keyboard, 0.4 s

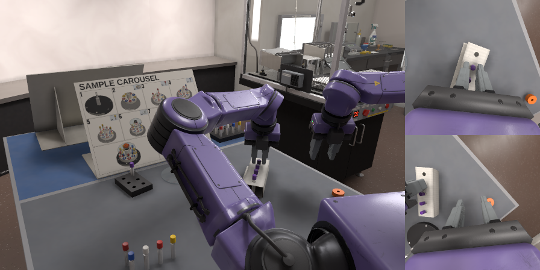R 329 388 803, 1 94 34, 100 0 -3, 39. L 175 446 884, 4 94 33, 99 0 -12, 19. Base. Camera 511, 0 39 92, 100 -1 0

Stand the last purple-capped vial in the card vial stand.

L> a62 r24 s8
